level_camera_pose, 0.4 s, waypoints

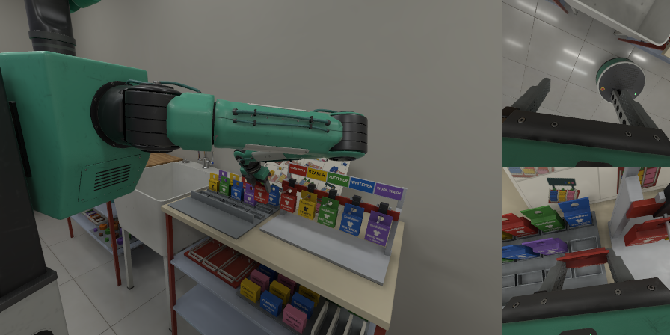R 62 342 890, 34 82 47, 81 1 -59, 61. L -752 105 1043, 0 100 0, 92 0 -38, 110. Base. Camera 481, 2 28 96, 100 -6 0
R516585473534582547581501441061 L312526511500600500592500462110 B500500500

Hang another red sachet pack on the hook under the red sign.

R519586452534582546580500440059
